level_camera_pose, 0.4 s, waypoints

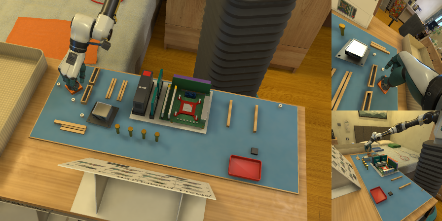R -273 1029 792, 1 100 0, -45 1 -89, 13, tips 15 27 125, 15 67 125, 7 44 75, -10 40 66, -21 39 60. Base. Camera 1113, 4 83 55, 100 -5 0
R432757448501600500455501411013t500500500i500500500m500500500r500500500l500500500 B500500500

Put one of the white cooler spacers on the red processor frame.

R432757448501600500455500411014m500500499r500500499l499500500 B465449498
